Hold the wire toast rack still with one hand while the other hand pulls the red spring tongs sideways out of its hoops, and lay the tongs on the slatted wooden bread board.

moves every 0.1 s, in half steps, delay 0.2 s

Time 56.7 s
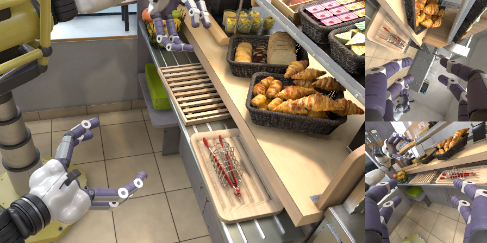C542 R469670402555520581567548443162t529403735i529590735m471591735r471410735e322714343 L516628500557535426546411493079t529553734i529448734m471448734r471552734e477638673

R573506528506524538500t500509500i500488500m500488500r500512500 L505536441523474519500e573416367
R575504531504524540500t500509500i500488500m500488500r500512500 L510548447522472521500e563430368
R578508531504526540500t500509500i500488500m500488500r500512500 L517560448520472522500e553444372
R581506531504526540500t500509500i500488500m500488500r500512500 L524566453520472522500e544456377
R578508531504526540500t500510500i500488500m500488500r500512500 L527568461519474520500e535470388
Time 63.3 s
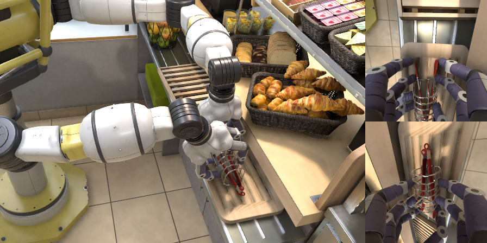C542 R554711440550581530421557476068t530454734i529547734m471541733r471454734e397661398 L550718469509599508595489530068t529546734i529453734m471460734r471540734e508638575

L500498500t500487496i500520494m500522492r500478492
Ri500486497m500494499 L499492501499500496500t500485497i500518496m500521494r500479494
L498484504497500494500t500488498i500512498m500516496r500484496
L497480506496500493500t500490498i500510498m500517495r500484496
L497480506493500493500t500495499m500517494
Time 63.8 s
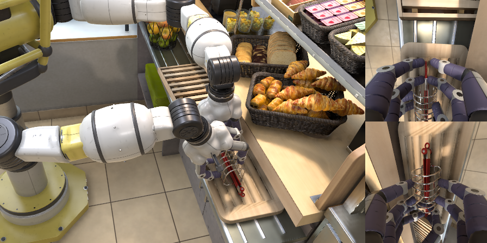C542 R554711440550581530421557476068t530454734i529547734m471541733r471455734e397661398 L549716470511599508594487530004t529517728i529488726m471486728r471515728e508638577

L496484507493500493500t500502502i500498502m500510497r500491498
L497484508495500494500r500491497
Lt500500501i500501500m500512495r500488495
Lt500497499i500505498m500515494r500486494
Lt500494497i500508496m500518492r500482492
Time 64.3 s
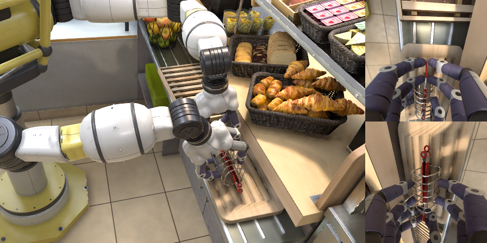C542 R554711440550581530421557476068t530454734i529547734m471541733r471455734e397661398 L549712471517598503594483531005t529518730i529487728m471485730r471515730e509636583

Lm500518492
L500500503496500498500
L497504511490500495500m500518492e500498547
L492508521483502494500i500506498r500482492
L491508525479504492500
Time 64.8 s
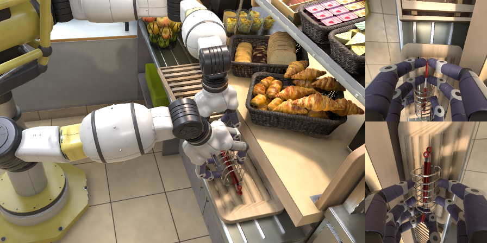C542 R554711440550581530421557476068t530454734i529547734m471541733r471455734e397661398 L549712472518598500593482531002t529516728i529489726m471486730r471515730e509636586

L491506522479504492500
L495504515
hold
Lt500497499
hold
